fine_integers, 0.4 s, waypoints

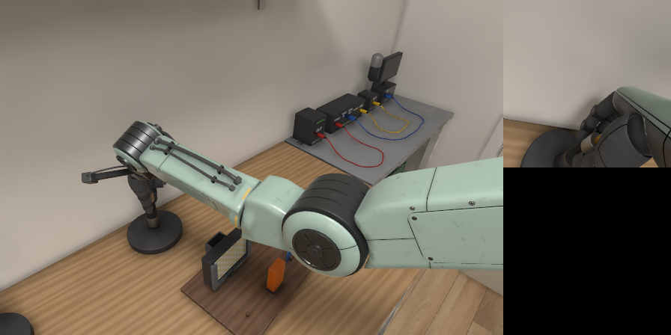R 858 -34 115, 0 0 -100, 79 -62 0, 15, tips 20 39 148, 31 72 149, 7 73 149, -14 52 68. Base. Camera 336 297 641, 45 -67 -59, -82 -58 3
85757,-3368,11510,28225,13773,51,1512,2023,3855,14846,3093,7214,14908,663,7340,14938,-1353,5189,6755,0,0,0

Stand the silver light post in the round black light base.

85707,-3579,11496,29972,9390,-17,16,2240,7027,13648,2856,5947,14445,659,5588,14075,-1429,5140,6742,-16,0,-1
